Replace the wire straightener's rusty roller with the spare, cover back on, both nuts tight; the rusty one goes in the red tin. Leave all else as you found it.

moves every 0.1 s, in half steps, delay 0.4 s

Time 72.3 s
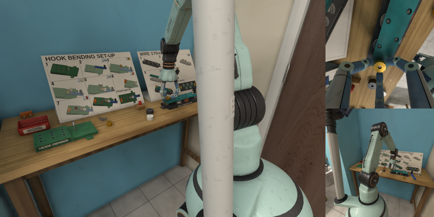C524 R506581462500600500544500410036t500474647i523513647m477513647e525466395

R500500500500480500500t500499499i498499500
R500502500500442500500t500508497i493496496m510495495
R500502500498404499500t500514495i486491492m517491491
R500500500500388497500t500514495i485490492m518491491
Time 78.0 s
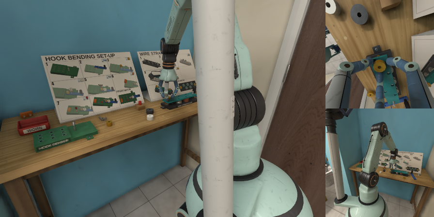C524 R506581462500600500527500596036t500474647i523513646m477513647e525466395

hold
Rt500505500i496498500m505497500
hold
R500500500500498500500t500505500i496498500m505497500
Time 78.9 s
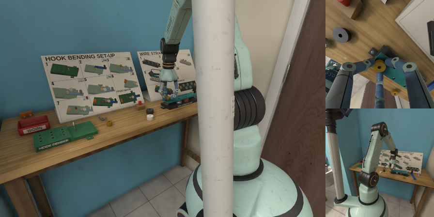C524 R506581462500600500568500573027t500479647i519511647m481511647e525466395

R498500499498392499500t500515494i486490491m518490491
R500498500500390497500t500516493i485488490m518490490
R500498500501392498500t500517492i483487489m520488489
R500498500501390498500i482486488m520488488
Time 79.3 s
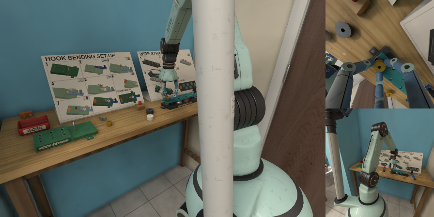C524 R506580462500600500544500590024t500479647i516511647m482510647e525466395

R500498500500390497500i483486488
R500498500500392497500
R500498500498392499500
R500496500498390499500
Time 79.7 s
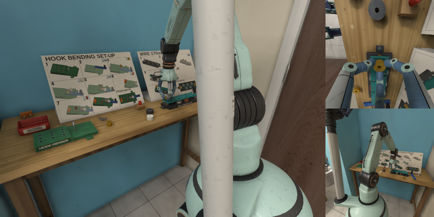C524 R506580462500600500462500593022t500480647i515511646m484510646e525466395

R500496500501390498500
R500496500501390498500
R502496501501388498500
R502496501500390497500
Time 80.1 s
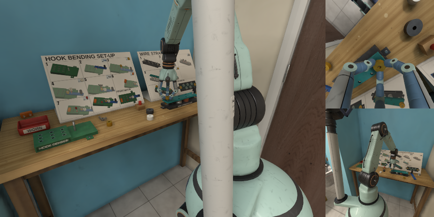C524 R506580462500600500411500545022t500480647i516510646m484510646e525466395

R500496500500392497500i482486488m518487489
R500500500500390497500
R500500500501392498500
R502500501500400500500
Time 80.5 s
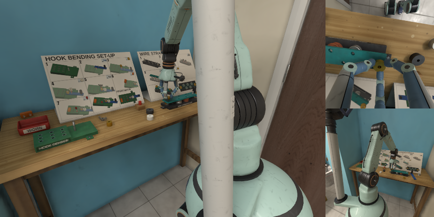C524 R506580462500600500411500454022t500480647i516510646m485511646e525466395

R502498501500434500500
Ri483485488m517486489
hold
hold
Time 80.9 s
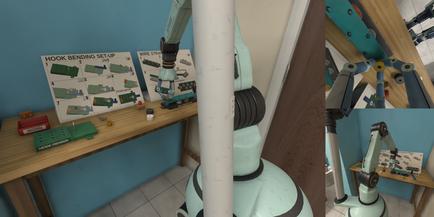C524 R506580462500600500463500407022t500480647i516510646m485510646e525466395

R502494501
R502488501
R499482502
R504480498500506500500
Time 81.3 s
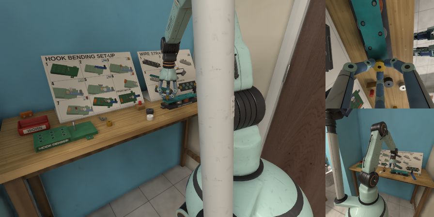C524 R506580462500600500492500400022t500480647i516510646m484510646e525466395

R523480483500532500500t500516493i486487491m514488492
R544482467500560500500t500513494i489489493m511490494
R559488456500576500500t500514493i488489492m512489493
R562498453499580502500t500517492i486488491m514488492
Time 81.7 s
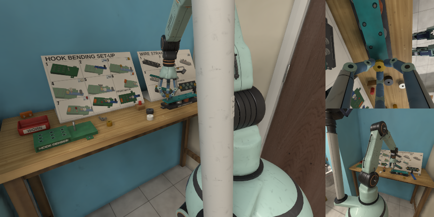C524 R506576462500600500490500401022t500480647i516509646m484509646e526465393

R558514457499576502500t500519491i484487490m516488491
R550532464498566499500i484486489m517487490
R530548478498540499500
R512560492498516499500
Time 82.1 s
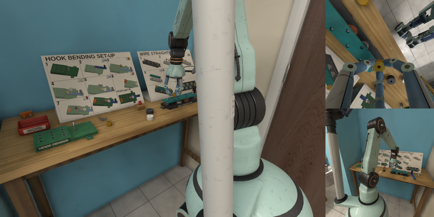C524 R516574454500600501448500415022t500479647i516509646m484509646e529461386

R503558500
R500550500
R500530500
R501516498
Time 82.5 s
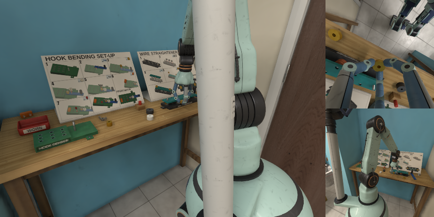C524 R525582448500600500418500442022t500479647i516508646m484509646e531460383

Rt500517492i487488491m513489492
R500502500t500514494i490490494m509491495
hold
Rt500516493i488489493m510490494
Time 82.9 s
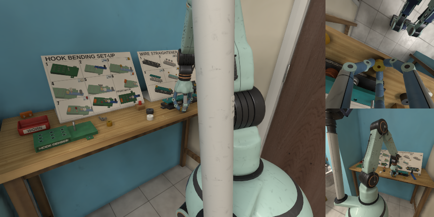C524 R525592448500600499418500442022t500479647i516508646m484509646e529463391

Rt500518491i486488491m513488492
Rt500519491i485486490m515487491
Ri484486489m516486490
hold
Rt500515493i487489492m512490493
Rt500505498i496496498m504496498
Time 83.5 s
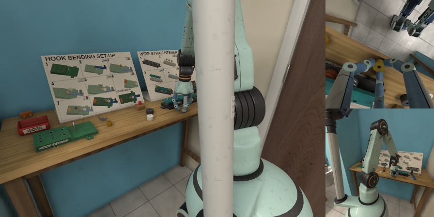C524 R525592448500600500418500442022t500479647i517509646m484509646e530463391

Rt500499500i501501500m499501500
Rt500497500i503502500m497502500
Rt500495500i504502500m496502500
Rt500484499i515509500m484509499
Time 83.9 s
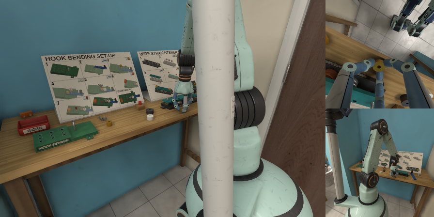C524 R525592448500600500418500442023t500479647i517509646m484509647e529463391

Rt500474500i524514501m476514500
Rt500480500i520512501
Ri511507500
hold
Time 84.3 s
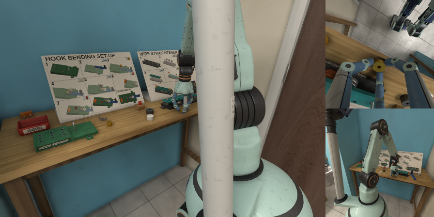C524 R525592448500600500418500442038t500471647i523512646m478513646e529463392

Rm496502500
Rm496502500
Rm495502500
hold
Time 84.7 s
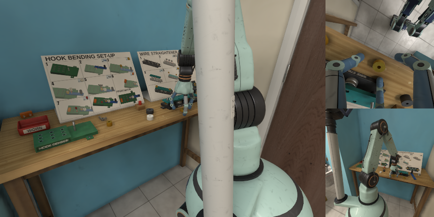C524 R525592448500600500418500442079t500451647i542524647m460523647e530463391

R499496502m494503500
R499484502m494503500
R499468502503502500500m494502500
R499440504507510501500
R499416510513524503500m500499500
R499416528519552508500m503499500
R498434548522576514500
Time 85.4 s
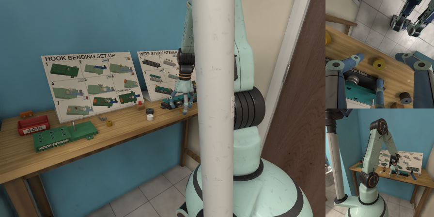C524 R525589448500600500418500443082t500451647i542524647m457525647e530463390

R498462564520592520500
R498488570518600526500
R497500574514602530500
R496502575511600530500
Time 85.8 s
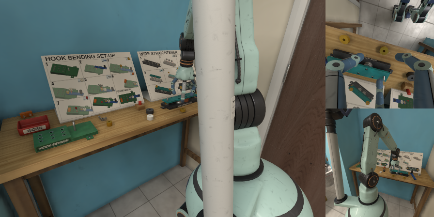C524 R525571455497599515403501477082t500451647i542524647m457525647e532458376

R497506568506586526500
R498506554502566523500
R498504530501538514500
R498502511500516506500
